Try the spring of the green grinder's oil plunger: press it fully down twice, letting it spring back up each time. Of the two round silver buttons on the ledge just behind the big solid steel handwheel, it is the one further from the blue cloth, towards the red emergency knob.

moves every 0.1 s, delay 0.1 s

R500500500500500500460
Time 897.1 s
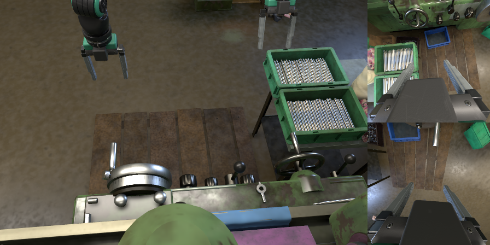C557 R450668395500600500400500492080e461564437 L577668428504588452400500492080e570577506

R494496493498503500460 L495500500500502500500
R485490482495507501460 L488500499500505500500
R474483472492511502460 L481500499500509500500
R468479467490514503460 L477500499500511500500
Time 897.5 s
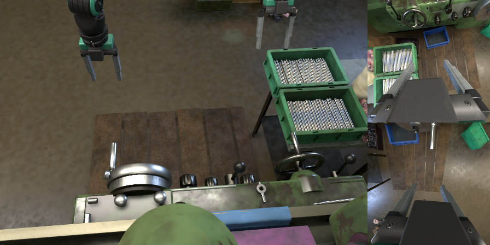C557 R447666392499600496400499497056e460564437 L574668428502588452400500496080e571576506

R463476466489516503460 L474500501500512500500
R461474467488516503466 L473500502500513500500
R459472468488516503500 L473500503500513500500
R458471470488516503500 L474500503500513501500
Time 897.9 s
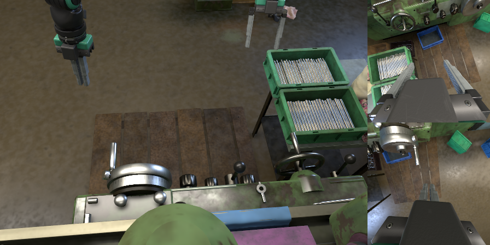C557 R432656379493598482402496519000e455562437 L564668428495588452401501512080e574576506

R457469472488516503500 L474500504500512501500
R456468475488516503500 L474500505500512501500
R457468478489515503500 L475500506500512500500
R459469481489514503500 L477500507500512500500
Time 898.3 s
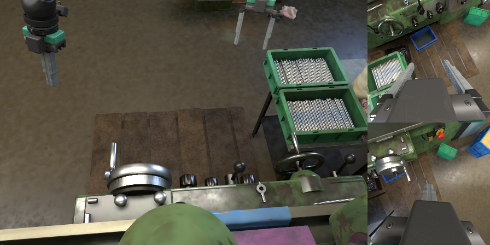C557 R416645370485594470408497538000e450561437 L555668430487588454404500527080e577576505

R465474485491511502500 L480500506500510500500
R473480490493509502500 L485500505500507501500
R481485493495506501500 L489500504500505501500
R487490496497504501500 L493500503500503500500
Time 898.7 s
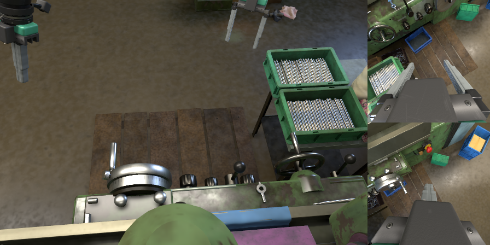C557 R406637365479591464413499549000e447560437 L549668432482588455407500537080e578576505

R492493497498502501500 L495500502500502500500
R495496499
R498498499499501500500 L499500500500501500500
R499500500
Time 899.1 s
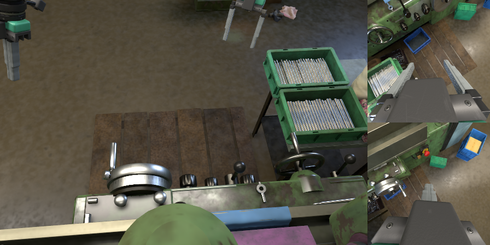C557 R403635365478590463414500551000e447559437 L548668432482588455408500538080e579576505

hold
hold
B500500501
B500498509
B501494522
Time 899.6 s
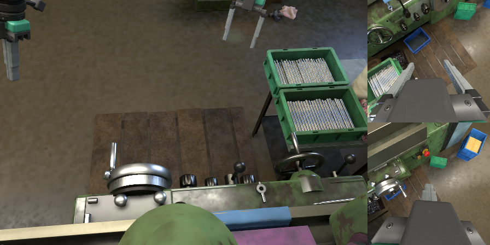C557 R404635364478590462414500551000e447559436 L548668432482588455407500538080e578576505

B502490537
B503486550
B504484561
B504482568
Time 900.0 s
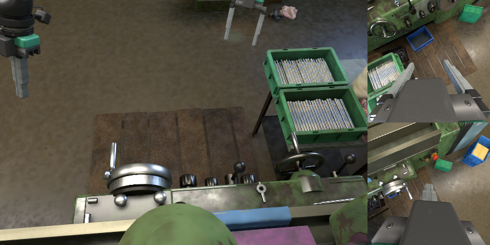C557 R414635349482590460408500540000e448559428 L550668435487588454404500527080e573576509

B504481572
B504481572
B504482569
B504484562
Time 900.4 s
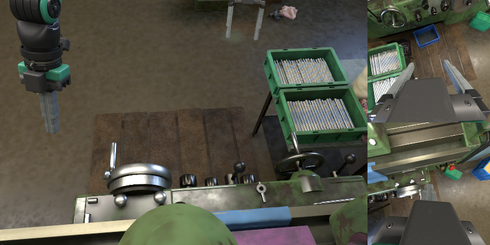C557 R438635327491590457402500520000e454559411 L552668439497588452400500506080e559576516

B503486553
B502489542
B502493528
B501497513
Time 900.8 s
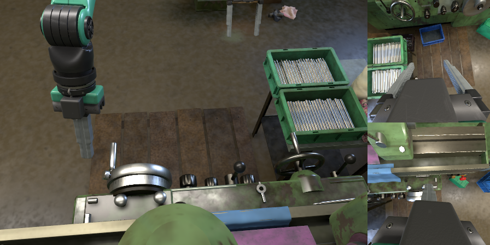C557 R457635314498590456400500505000e461559399 L553668442505588452400500491080e547576520

hold
hold
hold
hold
hold
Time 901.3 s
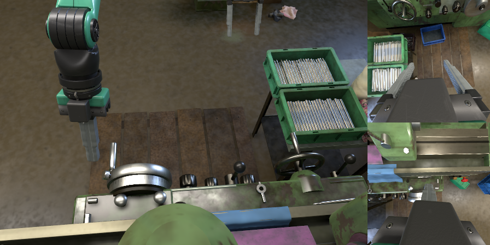C557 R459635313498590456400500504000e462559398 L553668442505588452401500490080e545576520

R500502500 L500502500
R500506500e500506500 L500506500e500506500
R500511500e500512500 L500511500e500512500
R500517500e500519501 L500517500e500518501
R500521500e500522500 L500521500e500522501
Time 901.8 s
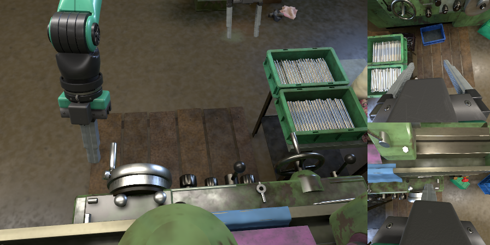C557 R459639313498590456400500504000e462563397 L553671442505588452401500490080e545580520

R500527500e500523499 L500526500e500525499
R500531500e500522497 L500531500e500526496
R500529500e500523497 L500530500e500526497
R500528500e500523498 L500528500e500525498
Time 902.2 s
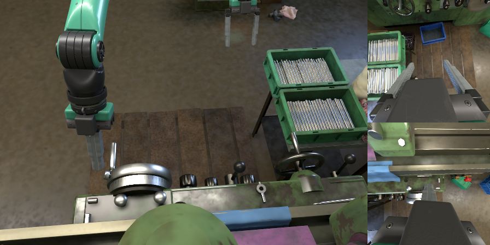C557 R459649313498590456400500504000e462571397 L553681442505588452401500490080e545589519

R500524500e500525500 L500524500e500525500
R500525500e500525500 L500524500e500525500
R500525500e500525500 L500525500e500525500
R500525500e500525500 L500525500e500525500
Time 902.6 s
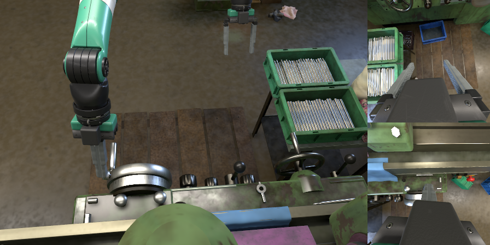C557 R459658313498590456400500504000e462580397 L553690442505588452401500490080e545598519

R500525500e500525500 L500525500e500525500
R500524500e500525500 L500524499e500525500
R500524500e500525501 L500524500e500525501
R500525500e500525500 L500524500e500525500
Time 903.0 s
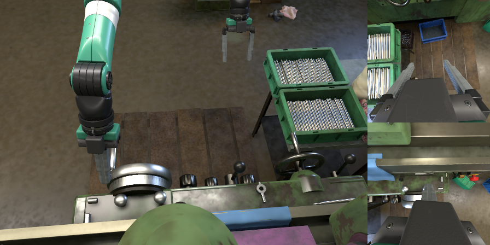C557 R459667313498590456400500504000e462589397 L553699442505588452401500490080e545607519

R500524500e500525500 L500524500e500525501
R500525500e500525500 L500525500e500525500
R500525500e500525500 L500526500e500525500
R500526500e500525500 L500526500e500525500
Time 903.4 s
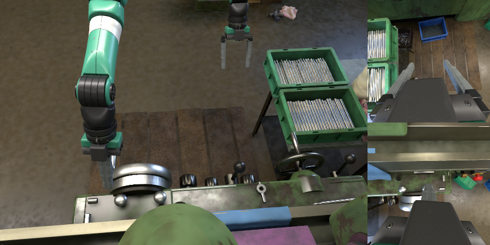C557 R459676313498590456400500504000e462597397 L553708442505588452401500490080e545616519

R500525500e500525500 L500525500e500525500
R500524500e500525500 L500524500e500525501
R500524500e500525500 L500524500e500525501
R500525500e500525500 L500524500e500525501
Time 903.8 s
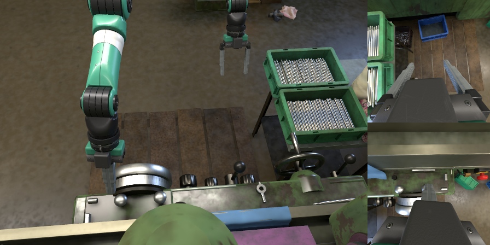C557 R459684313498590456400500504000e462604397 L553716442505588452401500490080e545622519

R500525500e500525500 L500525500e500525501
R500525500e500525500 L500525500e500525500
R500524500e500526501 L500524500e500525501
R500521500e500528503 L500521500e500525503
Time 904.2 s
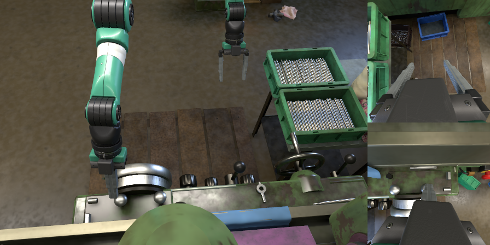C557 R459693313498590456400500504000e462613397 L553725442505588452401500490080e545631519

R500516500e500525503 L500516500e499521504
R500510500e500516502 L500510501e500514503
hold
hold
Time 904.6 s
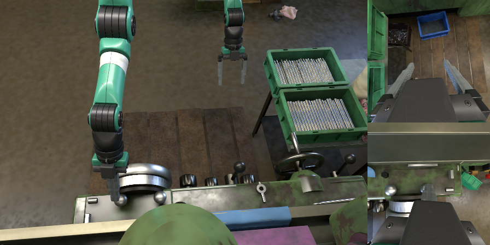C557 R459698313498590456400500504000e462622397 L553730442505588452401500490080e545639520

R500500500
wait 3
R501502500
R502504500
R503506500500499500500
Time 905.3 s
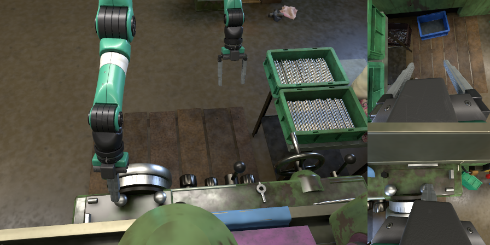C557 R459699313498590456400500504000e462622397 L553730442505588452401500490080e545639520

R503506501
R503507501
R503507501
R503507501500499500500
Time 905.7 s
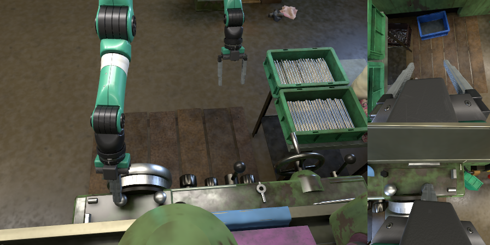C557 R460701313499590456400500503000e462621397 L553730442505588452401500490080e545639520

R502506500
R501506500
R500505500
R500505500
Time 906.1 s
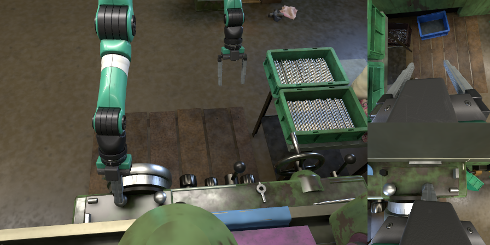C557 R460703314499590456400500502000e462620395 L553730442505588452401500490080e545639520

R500505500
R500505500
hold
R500504500
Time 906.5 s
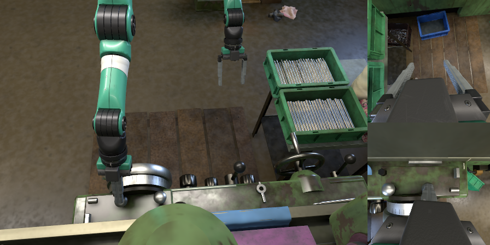C557 R460704314499590456400500502000e462619394 L553730442505588452401500490080e545639520

R500504500
R500504500
R500500500
hold
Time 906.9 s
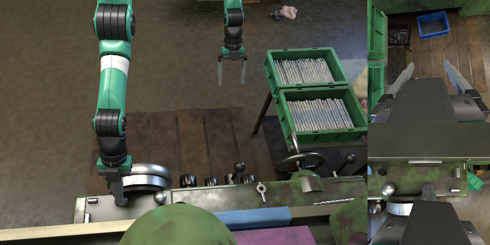C557 R460704314499590457400500502000e462618394 L553730442505588452401500490080e545639520

hold
hold
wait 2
R500497500
R500493500
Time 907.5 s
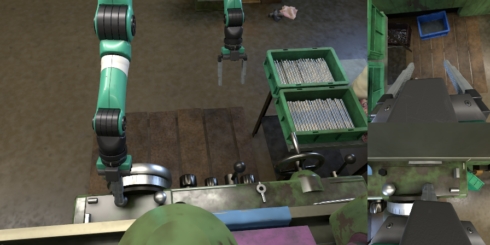C557 R460703314499590456400500502000e462620395 L553730442505588452401500490080e545639520

R500492500
R500494500
R500496500
hold
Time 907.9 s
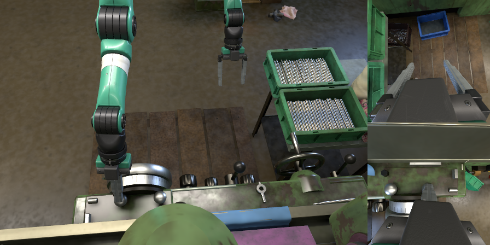C557 R460700314499590456400500502000e462622397 L553730442505588452401500490080e545639520

hold
hold
R500501500
R500503500500501500500
R501505500
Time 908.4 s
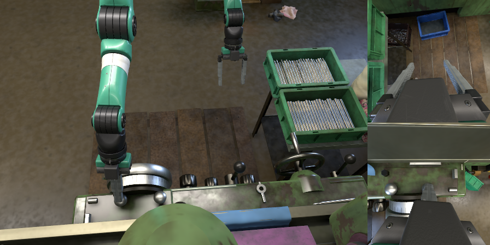C557 R460701314499590456400500502000e462622397 L553730442505588452401500490080e545639520

R501507500
R500506500
R500505500
R500505500
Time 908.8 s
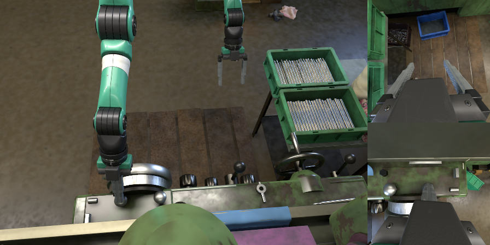C557 R461702314499590456400500503000e463620396 L553730442505588452401500490080e545639520

R500505500
R500505500
hold
R500504500
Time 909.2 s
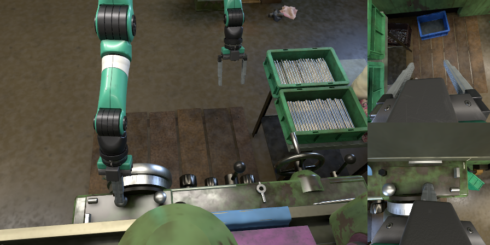C557 R461703314499590456400500503000e462620395 L553730442505588452401500490080e545639520

R500504500
R500504500
R500500500
hold
